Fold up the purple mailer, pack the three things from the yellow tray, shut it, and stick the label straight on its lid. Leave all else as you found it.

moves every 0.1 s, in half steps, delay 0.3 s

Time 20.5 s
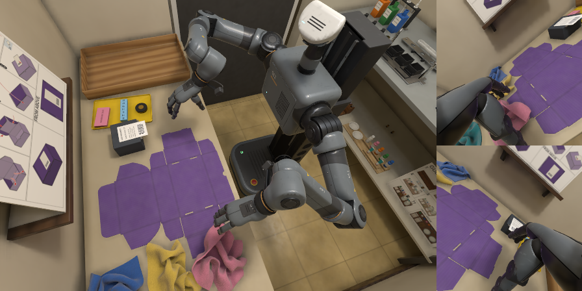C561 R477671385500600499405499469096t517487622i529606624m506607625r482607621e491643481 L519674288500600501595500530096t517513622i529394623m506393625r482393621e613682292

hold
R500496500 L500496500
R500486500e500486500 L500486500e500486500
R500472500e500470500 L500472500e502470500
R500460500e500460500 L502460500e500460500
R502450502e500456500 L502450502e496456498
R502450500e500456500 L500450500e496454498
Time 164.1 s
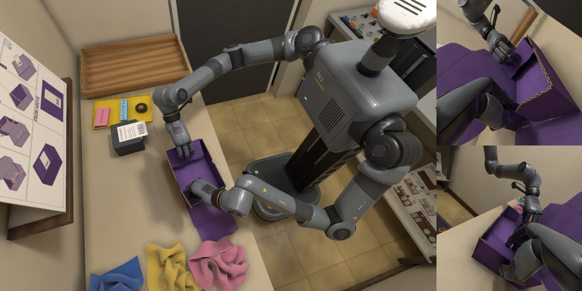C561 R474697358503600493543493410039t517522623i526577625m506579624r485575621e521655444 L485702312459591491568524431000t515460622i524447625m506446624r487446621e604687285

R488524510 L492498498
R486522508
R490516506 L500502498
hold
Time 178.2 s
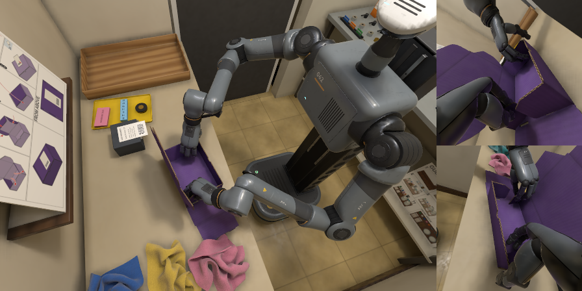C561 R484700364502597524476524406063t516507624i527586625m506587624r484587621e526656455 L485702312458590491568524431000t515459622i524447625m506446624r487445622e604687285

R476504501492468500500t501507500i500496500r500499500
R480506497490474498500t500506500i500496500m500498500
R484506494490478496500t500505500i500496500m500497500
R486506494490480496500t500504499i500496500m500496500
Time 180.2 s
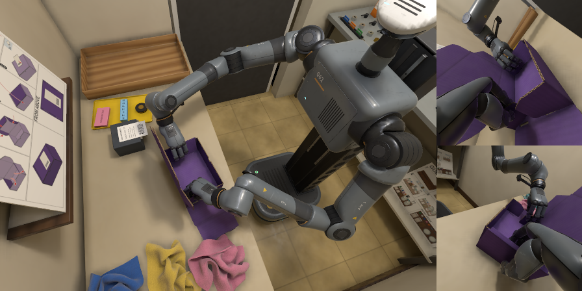C561 R468703360502600497549496413025t517530622i526570624m506571624r484583621e519654437 L485702312458590491568524431000t515459622i524447625m506446624r487445622e604687285

R496502502500500500500t501505499i499492498m500496499r500498500
Rt501506499i499492498m500496500r500498500
Rt501507499i499492498r500498500
R496502500t501507498i499491498m500496499r500497500
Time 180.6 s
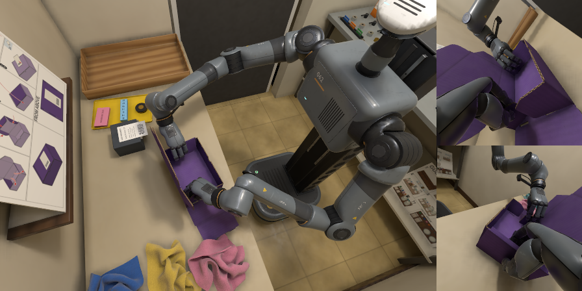C561 R468703360502600497548496413016t517535621i525567624m506568624r484581621e519654437 L485702312458590491568524431000t515459622i524447625m506446624r487445622e604687285

Rt501508498i499490498m500495499
Rt501509497i499489498m500494499r500497500
Rt501511496i499490497m500495499r500497500
Rt501513495i499489496m500495498r500497500
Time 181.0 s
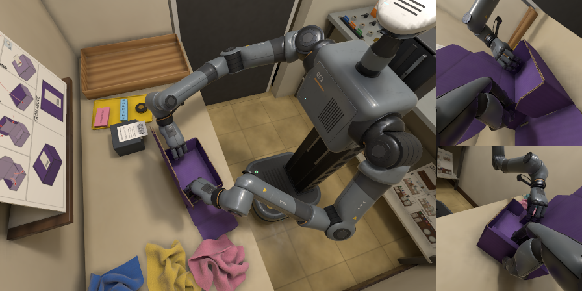C561 R467703360502600497548496413010t518538621i525565624m506566624r485578621e519654437 L485702312458591491568524431000t515459622i524447625m506446624r487445622e604687285

Rt501514495i499489496m500495498r500497499
R496502498t501514494i499489496m500495498r500496499
Rt502515494i499488496m500494498
R496502498t502516494i499487496
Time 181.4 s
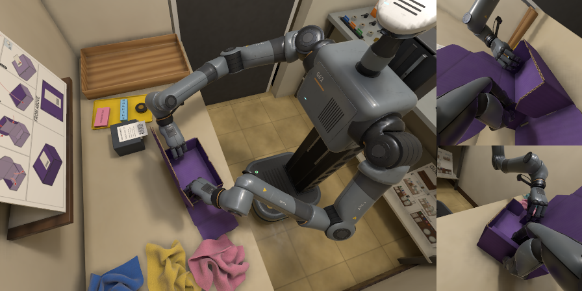C561 R467703360502600497548496413006t518539621i525562624m506563624r485575621e519654437 L485702312458591491568524431000t515459622i524447625m506446624r487445622e604687285

Rt502517493i499486495m500493498r500498500
hold
Rt502519491i499485494m500492497r500498500
hold
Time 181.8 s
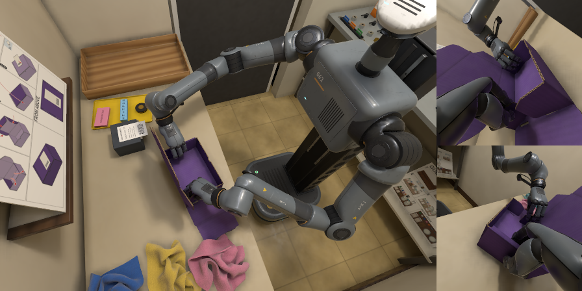C561 R467703360502600497548496413005t517540621i525561624m506562624r485571620e519654437 L485702312458591491568524431000t515459622i524447625m506446624r487445622e604687285

Rt502518492i499486495r500498500
Rt502516494m500493498
Rt502514495i499488496m500494498 L498516498504500492500
Rt502512496i499489497r500499500 L494508496508500486500
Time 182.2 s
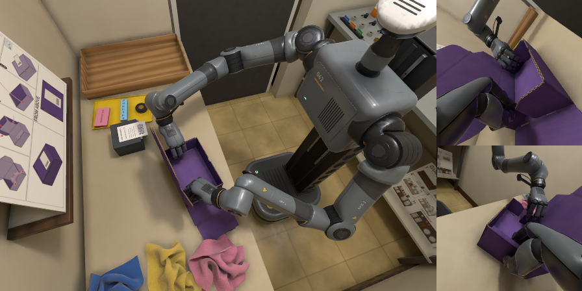C561 R467703360502600497548496413004t517541620i525561624m506561624r485569620e519654437 L485702312458591491568524431000t515459622i524447625m506446624r487445622e604687285

Rt501510496i499491497m500495498 L492502494508500484500
Rt501511496 L490496492508500486500
Rt503520491i499485494m500492497r500498500 L492494494506500490500
Rt503522489i499484493m500492496 L498496498504500496500t504476490i499518492m500507497r500505498
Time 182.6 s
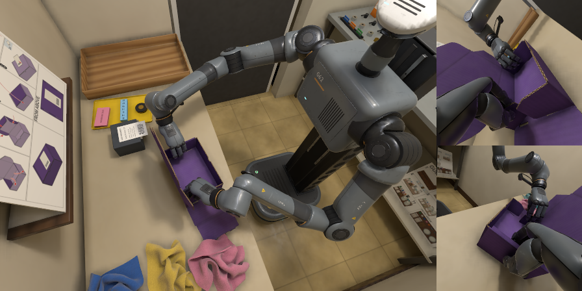C561 R467703360502600497548496413004t517540621i525561625m506561624r486567620e519654437 L485702312464593494569522431000t515460622i524447625m506446624r487445622e601686284

Rt503522489i499483493m500491496r500498500 L500494500t502490496i499508497m500503498r500502499e498502506
Rr500498500 L500492500t500500499i500499500m500499500r500499500
Rm500490496r500498500 L500492500t500501500i500499500m500499500r500499500
Rr500498500 L500492500t500501500i500498500m500498500r500498500
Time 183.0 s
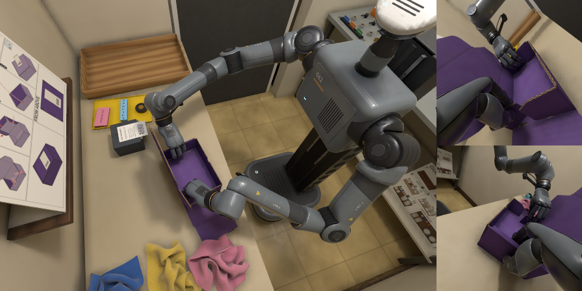C561 R467703360502600497548496413003t517541621i525561624m506561624r486566620e519654437 L484701311470595497570520432000t515460622i524447625m506446624r487445622e598685283

Lt500501500i500498500m500498500r500498500
Rr500498500 Lt500503500i500495500m500496500r500496500
Lt501512500i501488499m500490500r499489499
L500498500t501515501i501485499m500487500r499488499
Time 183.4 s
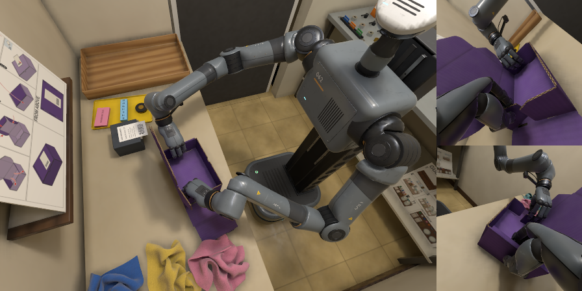C561 R467703360502600497548496413003t517541621i525561624m506561624r486563620e519654437 L484700311470595497570520432002t515463623i524445626m506444624r487443622e598685284

L500480500r499489499
Rr500498500 L500458500t501504501i500495500r499490499
L500446500
L502444500r500495500
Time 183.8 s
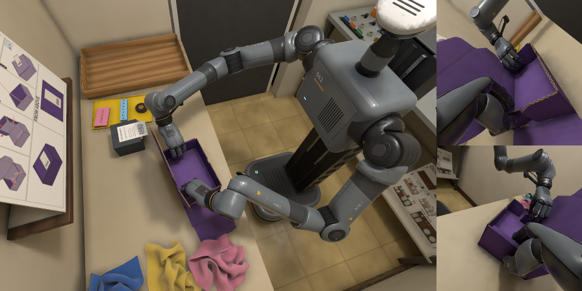C561 R467703360502600497548496413003t517541621i525561624m506561624r486562620e519654437 L484699311470595497570520432022t516473623i525434625m506434624r486434621e598685284

R502502508500504500500 L527450479508492504500t500506500i501494500m500494500r499492500
R506502516500508500500 L561458454518484509500t500512500i501489500m500489500r499486500
R511502522500510500500i499482493r500497499 L582472444522482513500t500516500i501485500m500484500r499488500e598530505
R511502522500512500500 L586486443524480513500t500513500i501488500m500488500r499493501
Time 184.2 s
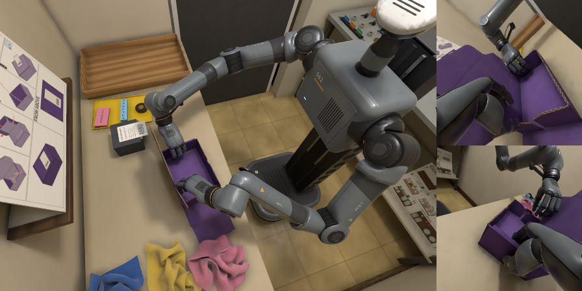C561 R467703360502600497548496413003t517541621i525561624m506561624r486561620e519654437 L484688311469595497570521432031t517477624i526429625m506429624r485425620e595682282

R509502522500512500500 L585508451526478513500m500493500r500498501
R507502522500512500500 L579526460524478513500
R509502522500512500500 L579536464524478513500
R509502522500512500500 L577540466526478513500
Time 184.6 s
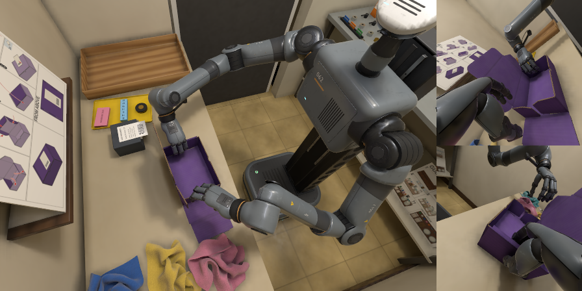C561 R469703364502600496541496409003t517541621i525561624m506561624r486561620e522656446 L502681299459591509577540450064t517494624i527413625m506413624r484411621e621689285

R506502516494508498500 L553530476518484509500
R502502508484502494500
R496502504480500493500e508506510
R496502502478500493500
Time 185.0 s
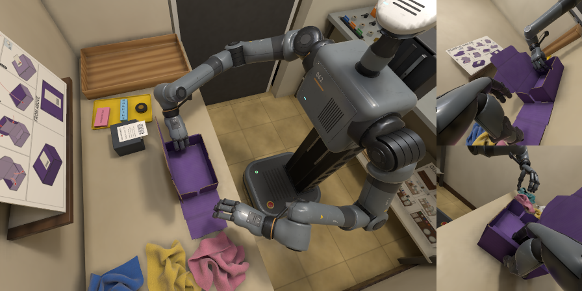C561 R470703369501600496533496406003t517541621i525560624m506561624r486561620e524656451 L517688292449584517578554470067t517496624i527412625m506412624r484411621e640692296

R498500502478500493500
R500500502480500493500 L502500500
R500498502486500494500
Rt503520491m500490495
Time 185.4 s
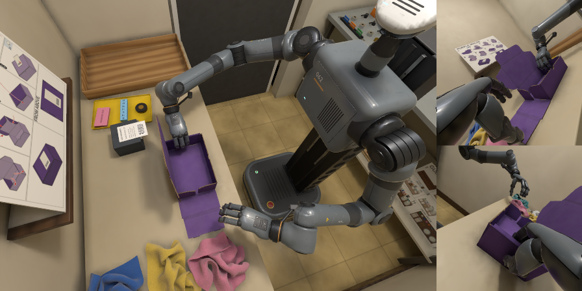C561 R470704370506598482532481407003t517542620i525561625m506561624r486561621e526658454 L519689291447583518578556473067t517496624i527412625m506412624r484411621e643692298

hold
R500500500
hold
hold
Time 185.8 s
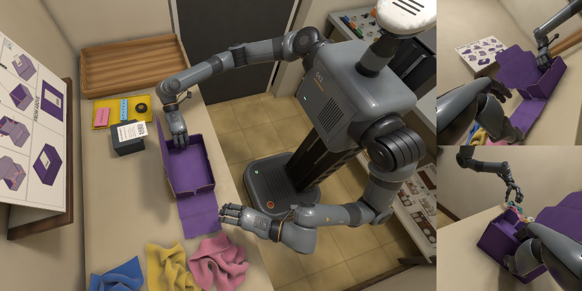C561 R471703370510596472531471410003t517542620i525562625m506561625r486562621e528660454 L520689291447583518578556473067t517496624i527412625m506412624r484411621e643692298

R502498500
L502498504
R502498502
hold
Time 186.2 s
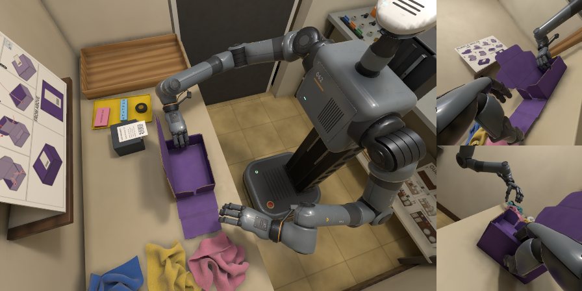C561 R470703370510596473531471410003t518542620i525562625m506561625r486562621e527660453 L520689290447583518578556473067t517496624i527412625m506412624r484411621e643692298

hold
L468492513502496506500
L437482528504492514500e449524528
L425478534504490516500e439526540
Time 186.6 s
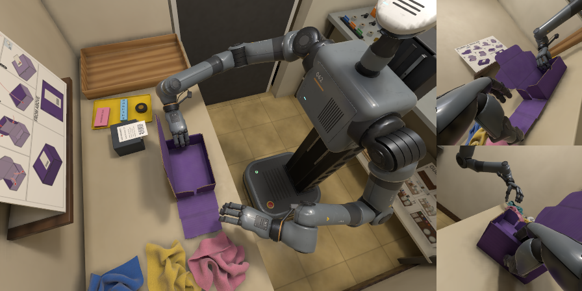C561 R471703370510596473531471410003t518542620i525562625m506561625r486562621e528660454 L520689291447583518578556473067t517496624i527412625m506412624r484411621e643692298

L425480536504488516500
Rt503519491m500489494 L427480536505488518500e447514528
L427480532502488516500e452508511
L423486522502492512500e446500490
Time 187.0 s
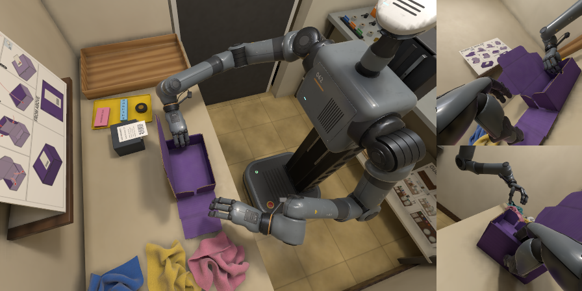C561 R471703370510596473531471409003t518542620i525562625m506561625r486562621e528660454 L509686296440578517575562479068t517496624i527412625m506412624r484411621e634695303

L420492512502496508500e438498488
L432496502e442496494
L446498496500498502500e452494493
L454498491e458494493
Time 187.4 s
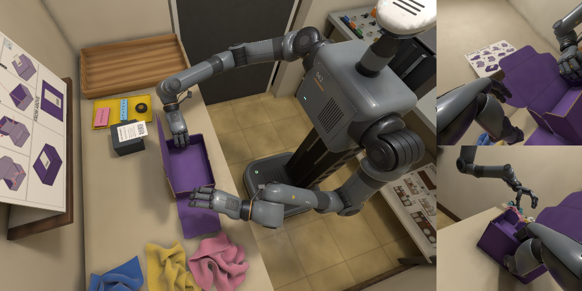C561 R471703370510596473531471410003t518542620i525562625m506561624r486561621e528660454 L491682303431571515569571486068t517496624i527412625m506411624r484411621e622697305

L456498491
Rt501519492i498480492m500490495 L454500493
L462500497e468490487
L510500498e514500488
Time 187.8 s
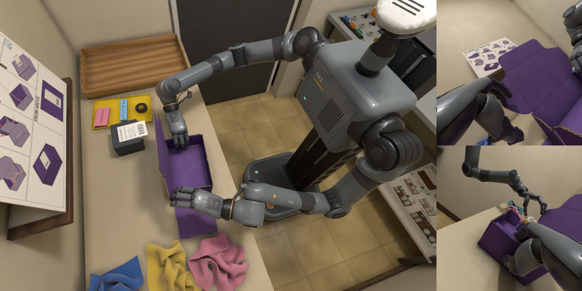C561 R471703370510596473531471409003t518542620i525562625m506560624r486560620e528660454 L478681302430570514568572487068t517496624i527412625m506412624r484411621e610696303

L562500496
L586500495
L586500493500502500500
R502498510 L571506482498512496500
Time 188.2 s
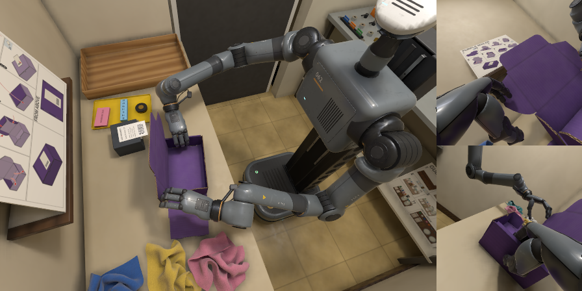C561 R470703370510596473531471409003t518542621i525562625m506560624r486559620e528660454 L475682301430570514568572487067t517496624i527412625m506412624r484411621e610695301

R501500520 L559512468498524494500
R501500524 L557514462498530494500e559442394
R503498522498500500500 L557514460498530492500e549440410
R502498514492500498500 L557512460498530492500e538446433
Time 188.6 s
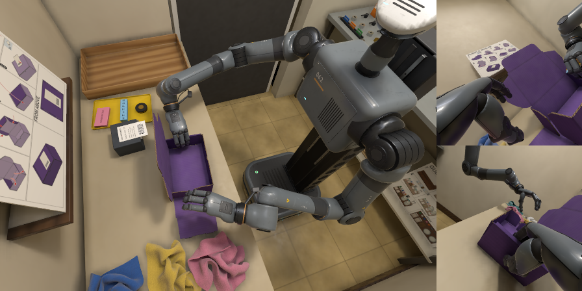C561 R471703371510596473531471410003t518542621i525562625m506560624r486560620e528660455 L492682298431571517568571482068t517496624i527412625m506412624r484411621e627692290

R500500508486500496500 L555512462498530494500
R498500504484500496500 L555512462498530494500
R500500500486500496500 L553512462498528494500
R502500500492500496500 L533506477500518496500
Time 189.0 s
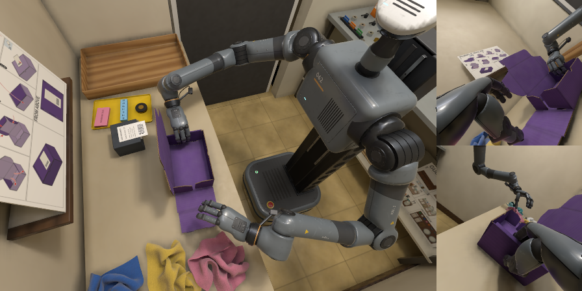C561 R472703375510595470531469410003t518542621i525562625m506560624r486560620e530661457 L503686291439574528567567468068t517496624i527412625m506412624r484411621e634683277

R500500500496500498500
hold
hold
L470524501502514502500
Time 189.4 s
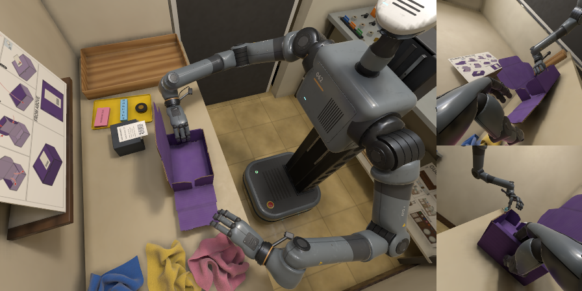C561 R472703375513592462530460413003t518542621i525562625m506560624r486560620e531663457 L514688284447576537562565455068t517496624i527412625m506412624r484411621e637679274

L440550506504526506500
Rt501518492r500497499 L432562512504526506500
L443560520504518504500
L461534525502508502500
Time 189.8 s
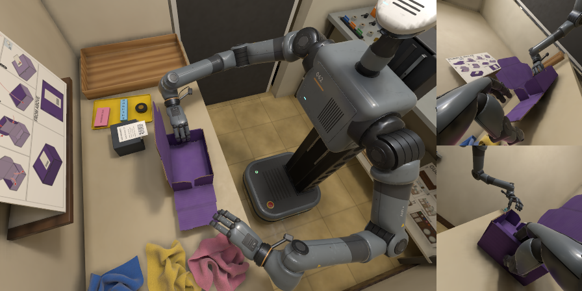C561 R472703375513591461530459414003t518542621i525562625m506560624r486560620e531663457 L512690285449576540560565453068t517496624i527412625m506412624r484411621e633680273

L475508525500502500500
L481498523
L481496523
R500500500 L487480518
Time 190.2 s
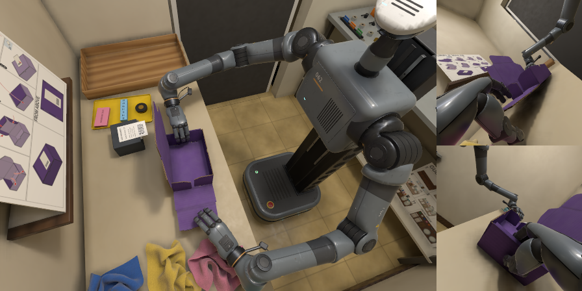C561 R471703375513591461530459414003t518542621i525562625m506560624r486560620e531663457 L499702289453573550550568447068t517496624i527412625m506412624r484411621e615683276

R500500500502500500500 L492460514498500500500
R502498500514500504500 L495452518498500498500
R502498496526500509500 L493456524498500498500
R502498494532500509500 L489458530498500498500
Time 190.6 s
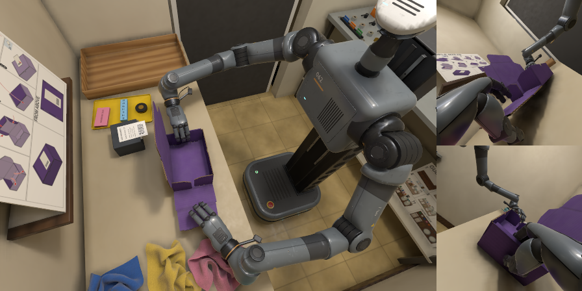C561 R471703375513591461530459414003t518542621i525562625m506560624r486560620e531663457 L495700294454573550550568447068t517496624i527412625m506412624r484411621e612683276

R502498494532500509500 L487460532496500496500
R502500496532500509500t501521490i499482492m500492496r500499500 L485464536496500496500e488484484
R502500494532498509500 L483466541496500496500e484484486
R502500494534498509500 L481470541494500494500t500499499
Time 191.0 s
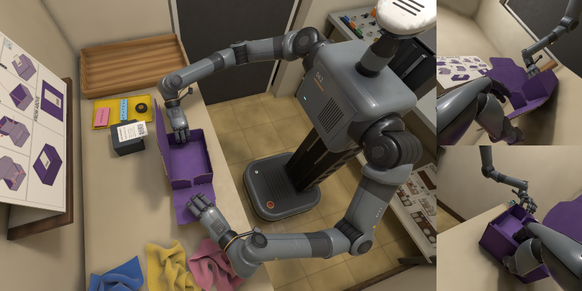C561 R471703375508597478531476408003t517540621i525561625m506559624r486559620e529659457 L493690299455575549551566445068t517496624i527412625m506412624r484411621e611681274

R502502494534498509500 L481472539494500494500
R504504496532498509500 L489484522t501498500
R504504496530500509500t501525489i499484494m500495498r500499500e481480481 L496494508498498500500
R502504498520500505500
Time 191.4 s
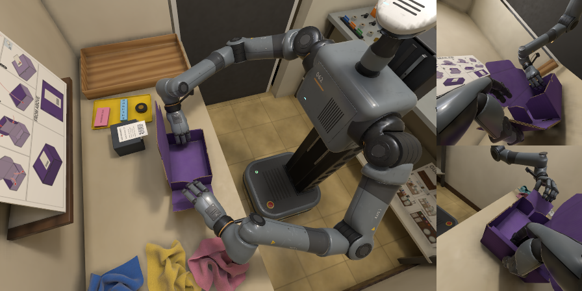C561 R471703375501600503532502405004t517539622i525560624m506558623r486558620e525655455 L489683307458578546553562443068t517496624i527412625m506412624r484411621e607677271

Rt502527488i499486495r500499500 Lt500497500
hold
hold
R500504500508498502500 L480498503
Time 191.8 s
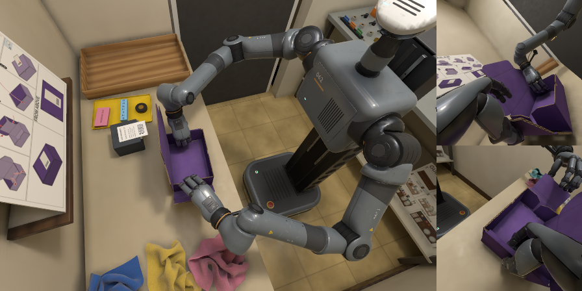C561 R472703375495597523531523408005t517537622i525559624m506558622r487557620e522651451 L488681310459580544555560442068t517496623i527412625m506412624r484411621e605676271

R500504498514498504500 L462494503502500502500t500498501
R500506498516500504500 L458492509
R500506500516500504500 L464490517502500502500
L477488529504498504500
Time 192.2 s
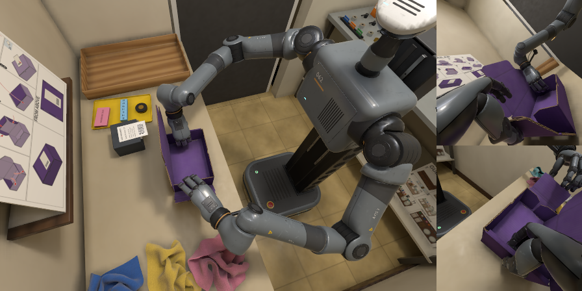C561 R472703375495597525531526409005t517537622i525559624m506558623r487557620e521651451 L486680310459580544554560442067t517496623i527412625m506412624r484411621e604676271

L491490538504492504500
R500504502 L503494538502484502500t500498500
R500504502504498500500t502526488m500495499r500499500 L511498536502478502500
L519500529500472502500
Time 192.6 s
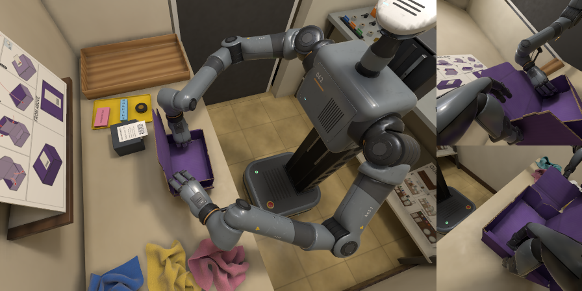C561 R472703374493594533530534411005t517537623i525559624m506559623r487557620e520650448 L479678314457578546553563443067t517495624i527412625m506412624r484411621e597676273

L521498523500472500500t501499500
L514498516502482500500t502499500
hold
hold
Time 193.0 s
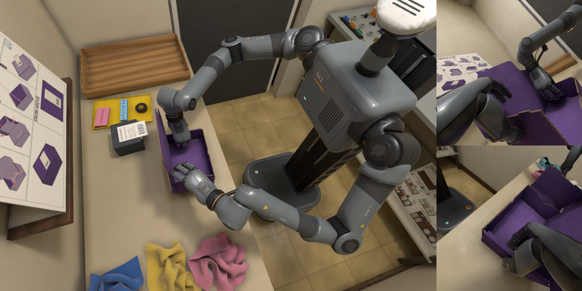C561 R471703375493594533531534411006t517537623i525559624m506559623r487557620e520650448 L481677322448577537562564454067t515495624i527412625m506412624r484411621e605682277

Lt503499500
L500502502500498500500
L510504512500488500500
L521504525500476502500
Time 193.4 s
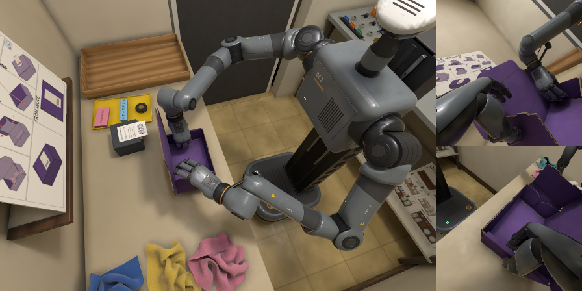C561 R471703375493594533531534411006t517537623i525559624m506559623r487557620e520649448 L483676323446577535564564458067t516495624i527412625m506412624r484411621e606683278

L525504529500470502500
Rt503527487i499487495m500495499 L527504529502468502500
L525504527502468502500t503500500
L521506529500468500500e529532601
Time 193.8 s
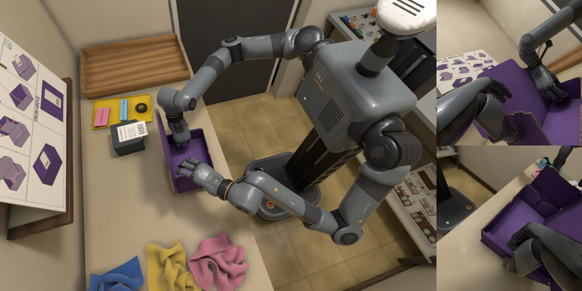C561 R471703375493594534531534411006t516537623i525559624m506559623r487557620e520649448 L485677325443576530567564464067t516495624i527412625m506412624r484411621e609688284

L509512536500468498500e515522592
L497516538500468494500e500514580
L493516520500474484500t505500500e479504537
L492514498499478474500e460494487
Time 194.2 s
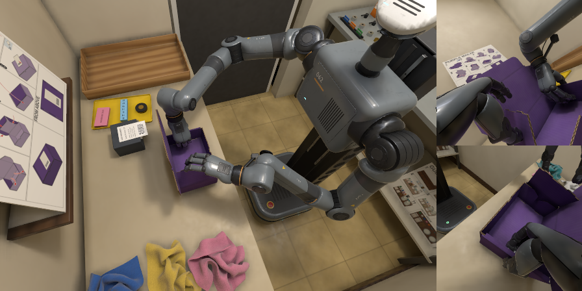C561 R471703375492594534531534411006t516537622i525558624m506559624r486558620e520649448 L490677330437576516573565481067t515495623i527412625m506412624r484411621e616697305

L494516486497480468500e447488464
L494516484495480468500e441482456
Rt505528487i499489496 L494516488491480468500t500503500e439478464
L494516490489482468500t500504500e437476472
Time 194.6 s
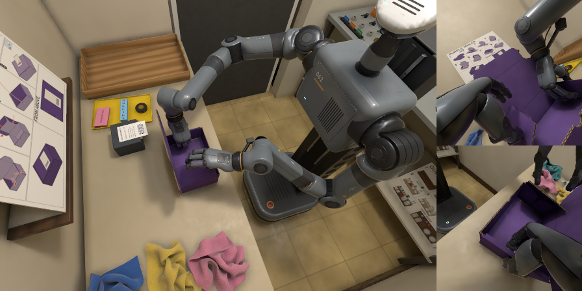C561 R471703375492594533531534411006t516537622i525558624m506559624r486558620e520649448 L489680334444583503582556496065t518493623i527412625m506411624r484411621e612698312

L494516490487482470500t499504501e437474478
L494516490487484472500t499505501m500499500e444478494
L498510492493502480500t499504500
L502506496500520490500t499503500i500499500
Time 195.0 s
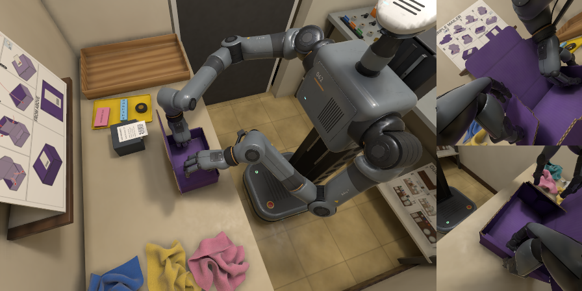C561 R471703375492594533531534411006t516537622i525558624m506559624r486558620e520649448 L489683331466594491594535506065t519493623i527412625m506411624r484411621e598693304

L504502494502528494500
L506502494502528494500t499495500i500503500m500501500r500499500
L504502494502528494500t500489500i500507500m500503500
L504502494502528494500
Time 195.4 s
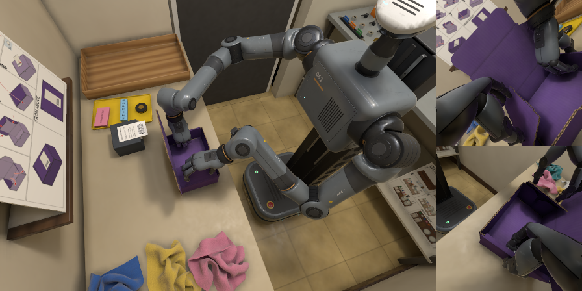C561 R471703375492594533531534411006t516537622i525558624m506559624r486558620e520649448 L489686330480597486598520504071t518498624i527410625m506411624r484411621e591690302

Rt505529486m500495498 L504500494502528494500t500504499i500498500m500498500
L504502494502528494500t500507499m500497500
L504506494504530496500t500508500i501493500m500496500r500498500
L502510496506532498500t500503500i500496500m500499500r500499500
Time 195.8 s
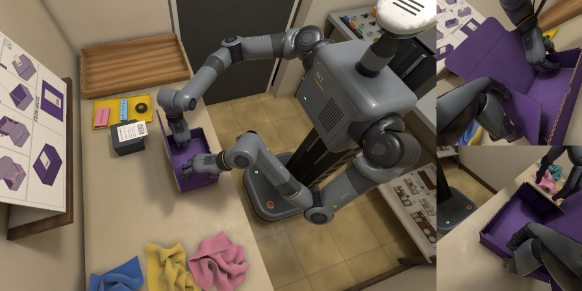C561 R471703375492594533531534411006t516537622i525558624m506559624r486558620e520649448 L490686328482598491597516483059t517489624i527414625m506413624r484410621e592689297

L500514494504532498500t500503500i501495500m500497500r500498500
L500514494504530498500t500502500i500496500r500498500
L502512494506530498500t500503500i500496500m500497500r500497500
L502512496506530498500t500501500i500499500m500499500r500499500
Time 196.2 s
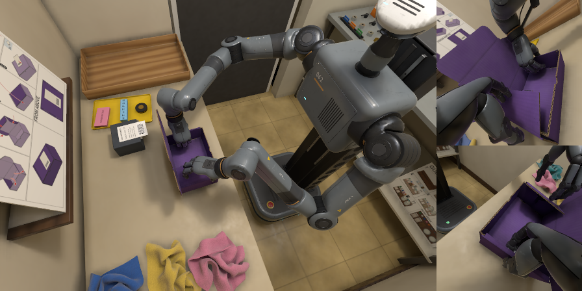C561 R471703375492594534531534411006t516537622i525558624m506560624r486558620e520649448 L491687327483599497591514461072t517497624i528408625m506409624r483409621e593688293

L498514496504530498500i500501500
L496518496506530500500t500498500m500502500r500502500
L496516496506530500500i499505500
Rt506529485i500490496 L496516496506530498500t500493501i500504501m500502500r500503500
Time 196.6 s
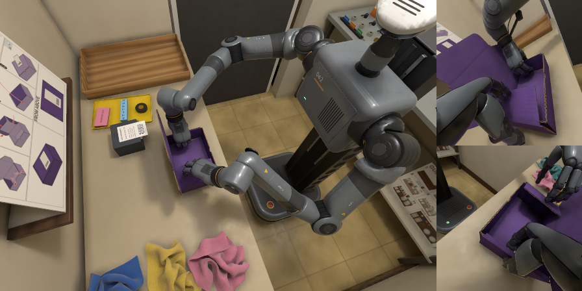C561 R471703375492594534531534411006t516537622i525558624m506560624r486558620e520649448 L492690327485599504580515442079t517500623i528403625m506407624r483407621e594686289

L494516496506530498500t500483500i499509501m500505500
L494516498508528500500t501480499i499510501m500507500r500504500
L496514500506524500500t501474497i499515500m500510500
L496510500502518500500t501479496i499514498m500512499r500505500
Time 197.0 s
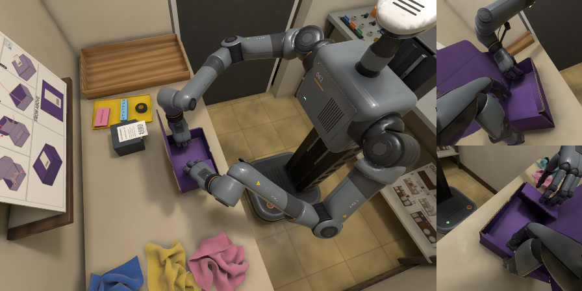C561 R471703375492594534531534411006t516537622i525558624m506560624r486558620e520649448 L491693326487598512564518425073t517497624i528407625m506408624r483409621e592683286

L494508500500516500500t499515501i500498499m500502501
L492508504502516500500t499517501i500497499m500502501r500505500
L492510504502516500500t499519500i500495500
L494510502500516500500t500502500i500502500m500503501r500504500
